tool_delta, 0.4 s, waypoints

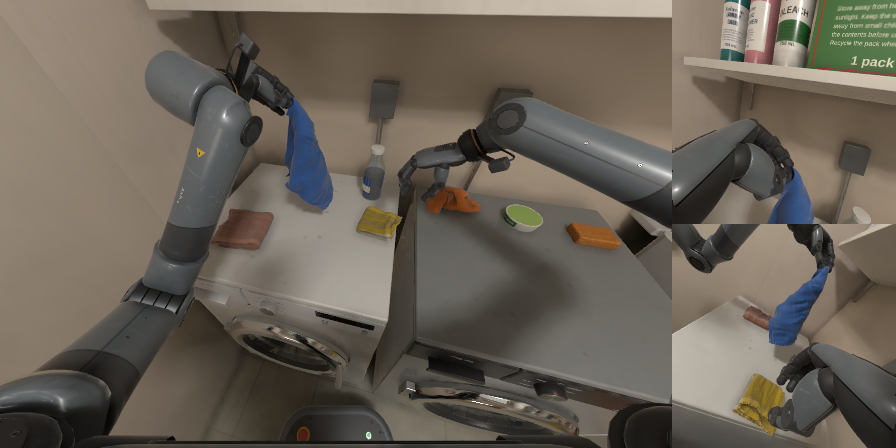R 196 341 438, -11 99 2, -89 -10 45, 31, tips 17 23 124, 26 71 125, 6 71 124, -15 71 121. L -102 160 517, 63 59 51, 42 29 -86, 0, tips 16 -45 121, 24 -57 124, 6 -55 123, -13 -52 121. Base. Head 0 46. Camera 1365, 0 72 70, 100 0 0

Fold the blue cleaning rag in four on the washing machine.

R500500499500500500501t500501500i500499500m500499500r501499500 L495491501503504475500t503484492i499514494m500504498r500500500 B500500500
